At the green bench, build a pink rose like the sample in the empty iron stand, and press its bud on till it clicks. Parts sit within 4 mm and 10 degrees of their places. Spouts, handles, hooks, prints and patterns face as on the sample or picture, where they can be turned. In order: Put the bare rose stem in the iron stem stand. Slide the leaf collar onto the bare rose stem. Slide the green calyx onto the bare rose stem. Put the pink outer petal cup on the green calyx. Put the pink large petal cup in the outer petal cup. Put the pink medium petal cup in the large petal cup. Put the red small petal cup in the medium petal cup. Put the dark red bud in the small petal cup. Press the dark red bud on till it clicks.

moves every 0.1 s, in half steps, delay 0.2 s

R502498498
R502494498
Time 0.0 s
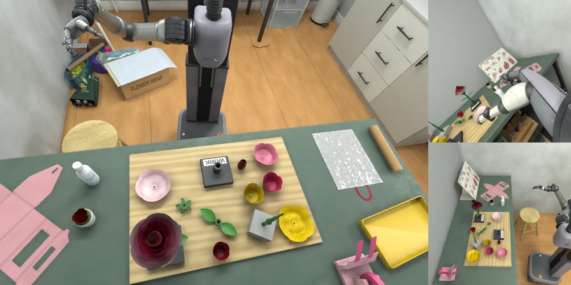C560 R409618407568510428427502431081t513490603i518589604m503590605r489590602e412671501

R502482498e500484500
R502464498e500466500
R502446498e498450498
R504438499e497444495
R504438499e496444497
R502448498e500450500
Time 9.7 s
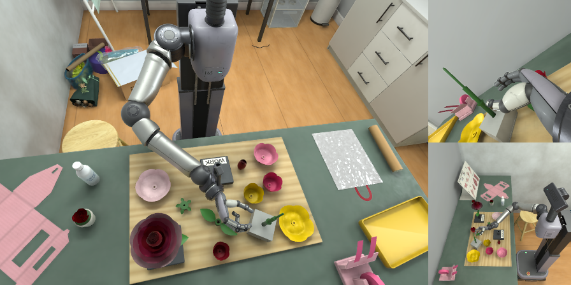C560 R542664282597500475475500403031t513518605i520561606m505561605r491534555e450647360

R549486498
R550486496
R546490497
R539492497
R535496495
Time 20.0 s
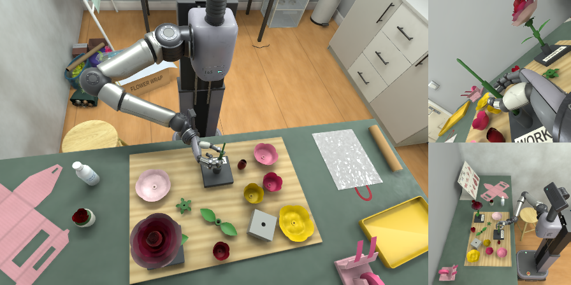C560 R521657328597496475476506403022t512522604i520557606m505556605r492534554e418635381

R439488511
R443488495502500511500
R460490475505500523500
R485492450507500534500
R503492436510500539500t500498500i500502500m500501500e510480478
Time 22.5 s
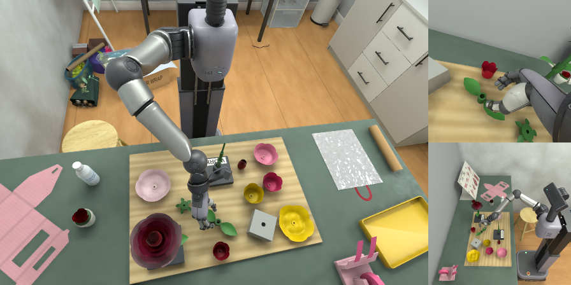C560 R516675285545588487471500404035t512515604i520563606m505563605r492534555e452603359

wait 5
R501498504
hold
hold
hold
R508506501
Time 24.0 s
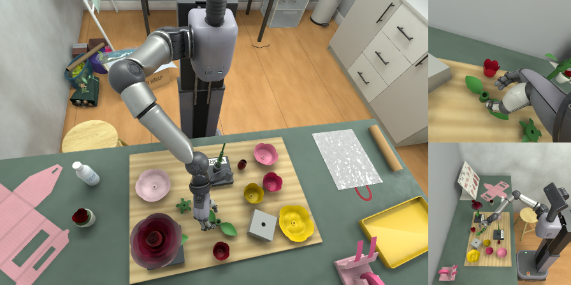C560 R518679284545588486471500404035t512515604i520563606m505563605r492534555e455606357

R518526498
R513520498
R511514500
hold
hold
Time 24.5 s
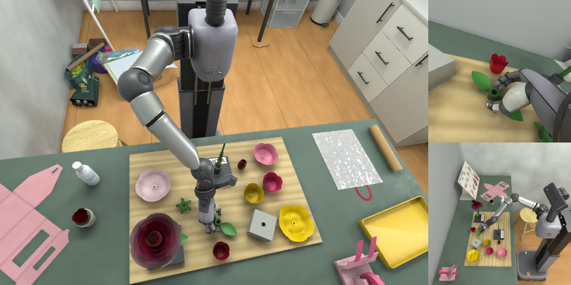C560 R522685283545588486471500404035t512515604i520563606m505563605r492534555e459610355

Rt500505500i500495500m500496500
Ri500494500m500495500
Rt500505500i500494500m500495500
Rt500504500i500493500m500495500
Rt500504500i500494500m500495500
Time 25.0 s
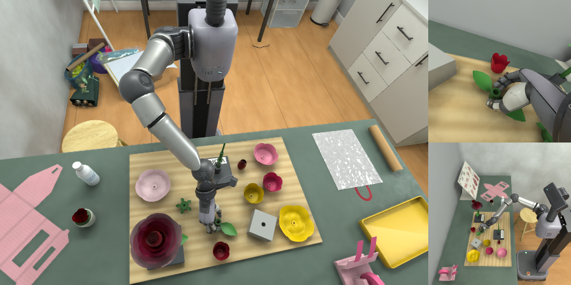C560 R522686283545588486471500404026t512520604i520558606m505558605r492534555e459610355

Rt500504500i500493500m500495500
Rt500504500i500493500m500495500
Rt500499500i500498499m500494500
Rt501504499i500497499m500498499
R501498503t501508498i499497498r500500498
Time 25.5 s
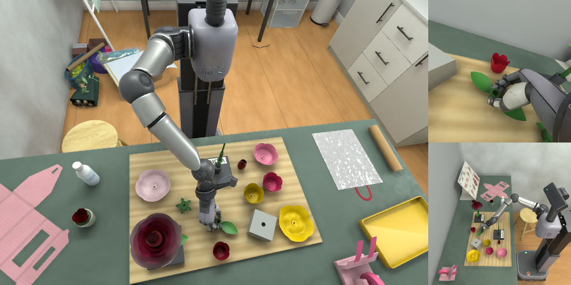C560 R522686283545588486471500404017t512522605i520550606m505552606r492534555e459610355

hold
Rt501508498i499496499m500497499r500500497
hold
Rr500500498
hold
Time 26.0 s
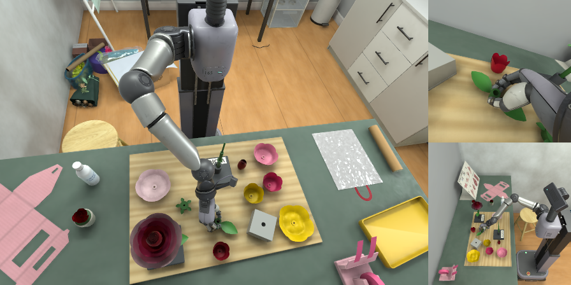C560 R522686283545588486471500404016t513523604i520551606m506553606r492534552e459610355

Rr500501498
hold
R501490503
R501478503
R502456507500496500500e484478509
R501430515500490500500
R502406526500480500500
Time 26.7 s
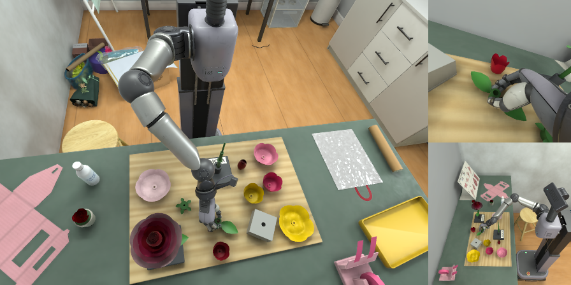C560 R522684283545588486471500404016t513523604i520551606m506553606r492535550e459609356

R501386539500472500500
R501376547500464500500
R501372551500462500500
R501372553500462500500e443462544
R502372554500462500500
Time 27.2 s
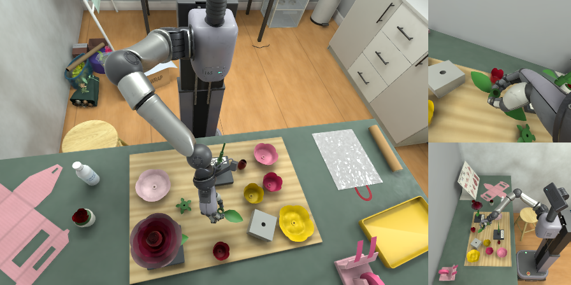C560 R522662290546588494489500401016t513523604i520551606m506553606r492535550e450595363

R501376559500462500500
R502380568500460500500
R501394583502458501500
R501414596502456501500
R502438604500456500500
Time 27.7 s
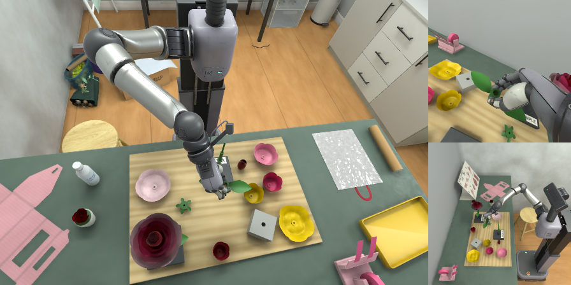C560 R521638301547588506513500401016t513523604i520551606m506553606r492535550e440592370

R501460608500460500500
R501480596499470502500
R500494572
R501504545
R503504522
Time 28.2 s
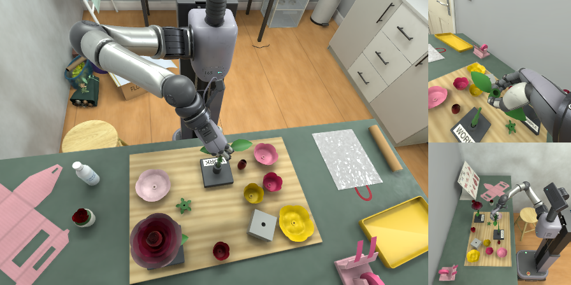C560 R521625324542589520543500410016t513523604i520551606m506553606r492535550e429594378

hold
hold
hold
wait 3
R503504503498506499500
R503510503496512501500
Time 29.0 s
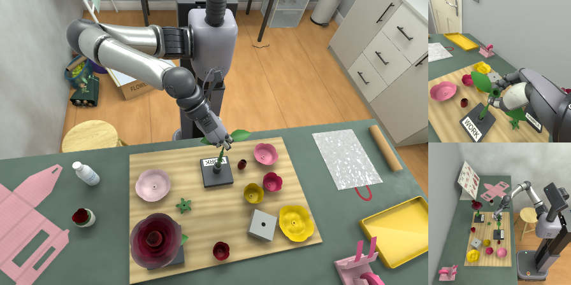C560 R521626328542589521544500410016t513523604i520551606m506553606r492535550e428594379

R503516503
R501522503496506501500
R502532501
R502540501
R502550501
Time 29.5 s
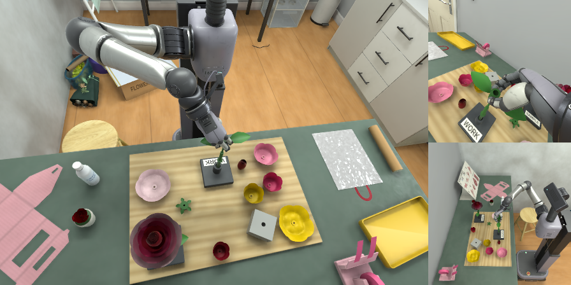C560 R521629328542589516539498408016t513523604i520551606m506553606r492535550e427594379

R504556501
R503560503t500506499m499496498
R501562503
R501562503
R502562501
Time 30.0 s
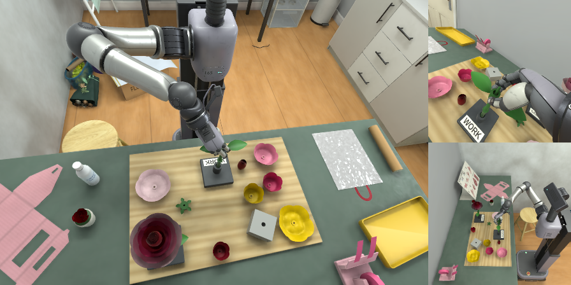C560 R521642328543589516539498408016t512523604i520550606m505552605r492535550e427597378

R502560501
R503556503
R501544503
R501532503
R502520501
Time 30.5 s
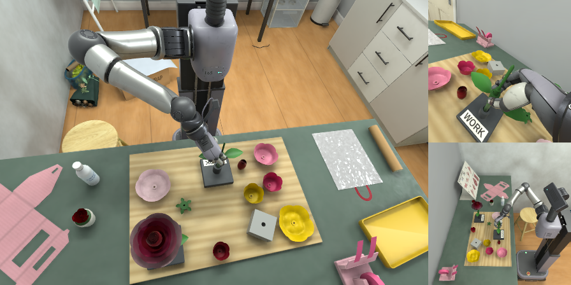C560 R521654328543589516539498408016t512523605i520550606m505552605r492535550e427600376

hold
hold
hold
Rt501505499i500498499m500498499
Rt500502500i500499500m500499500
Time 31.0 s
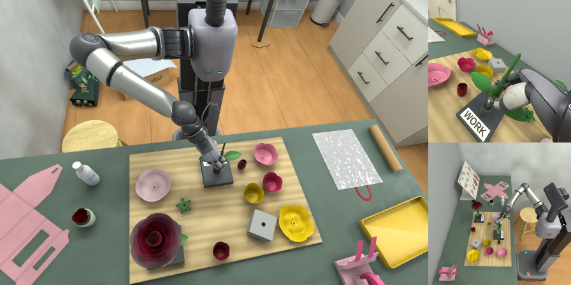C560 R521657328543589516539497408016t512523605i520550606m505552605r492535550e427600375

Rt500499500i500501500m500501500
Rt500498500i500502500m500502500
Rt500497500i500504500m500503500
Rt500496500i500505500m500504500
Rt500493500i500512500m500509500r500499502
Rt500496500i500509500r500499504
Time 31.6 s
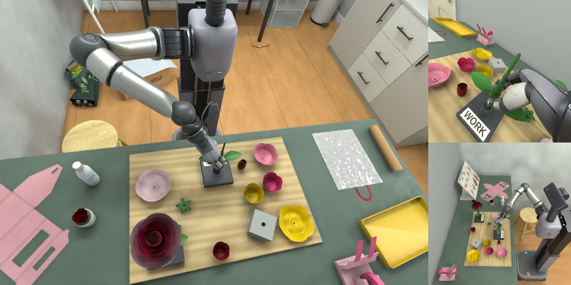C560 R521657328543589516539498408020t512520605i520552606m505554605r492535550e428600375

Rr500499504
Rr500500503
Rt501500500r500500502
hold
hold
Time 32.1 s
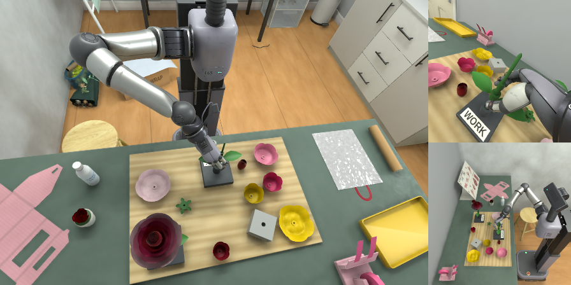C560 R521657328543589516539498408035t512515605i520563606m505563605r492534555e428600375

R502490501
R498480499
R492466497
R482458496
R466458488
R453464484
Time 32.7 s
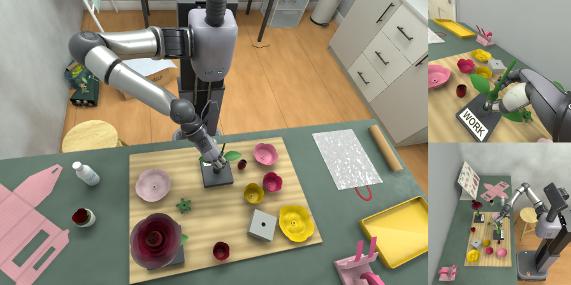C560 R520652328543589516539497408035t513515605i520563606m505563605r492534555e426600377

R457474485
R468482489
hold
R494496498
hold
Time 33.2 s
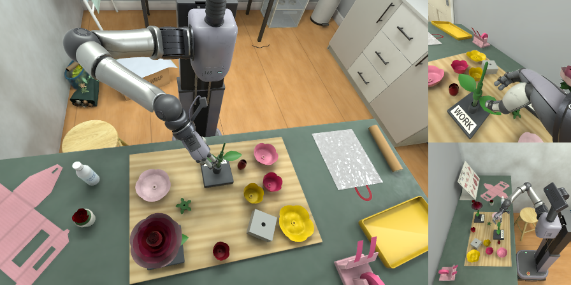C560 R512647325543589516539497408035t513515605i520563606m505563605r492534555e422602381

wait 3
Rt500499500i500501500m500499500
Rt500494501i499508501m500493497
Rt500485501i496517501m499481483
Rt500478499i494522498m500476467
Rt500480498i495517497m501483463
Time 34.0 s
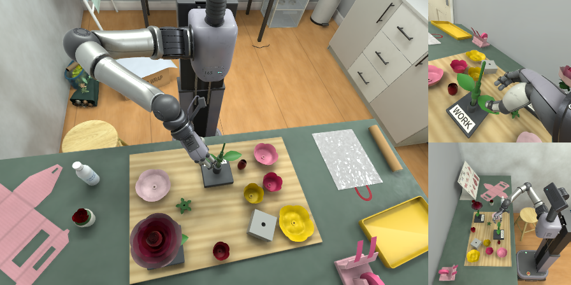C560 R511647325543589516539498408039t513512605i520568607m505558603r492534555e421602381

Ri496509497m501492478
Ri498505498
Rm500500496
hold
R499500496500502500500t500512501i500493501
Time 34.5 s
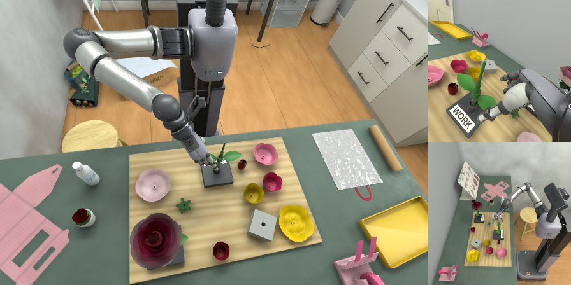C560 R511647325543589516539498408060t513490603i513588604m505536566r492534555e421602381

R492500487500504500500t500517501i500484501
R477506469501508503500t500515501i500484501
R460514446501514503500t500513500i500487500
R445528428501520504500t500505500i500496500
R436544416501526504500t500508500i500494500m500500497r500500498
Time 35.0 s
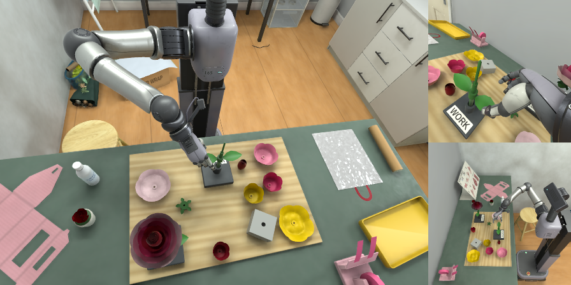C560 R509648321543589515537498407037t513505604i513573605m505537562r492534555e421603381

R436562416501528504500t500501500i500499500m500499500r500500501
R440578422501528504500t500505500i500494500m500500499r500500499
R449590434500526506500t500501500i500498500m500500501r500500501
R458594445500524506500t500503500i500496500
R468582459501520504500t500499500i500501500m500500501
